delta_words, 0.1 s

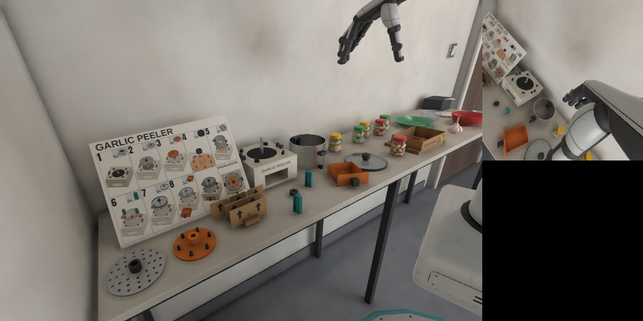R 392 52 796, 0 100 0, -72 0 69, 136, tips 21 -16 175, 30 148 177, 6 149 178, -18 150 173, -40 147 146. Base. Camera 463, -4 42 91, 100 8 0

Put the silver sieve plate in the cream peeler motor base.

R right 0 tipaway 0t500500500 B509514500
